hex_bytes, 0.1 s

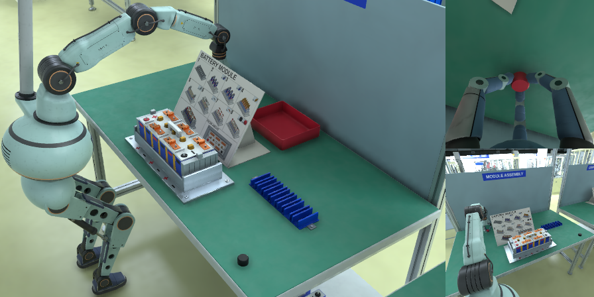R -13 1123 2130, 0 100 0, -54 0 84, 25, tips 0 -19 145, 17 11 145, -18 11 146. Base. Camera 1153, 0 56 83, 100 0 0

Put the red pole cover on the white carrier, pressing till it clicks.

88D84B79881880C81DEE2800800800800800800800800800800800800
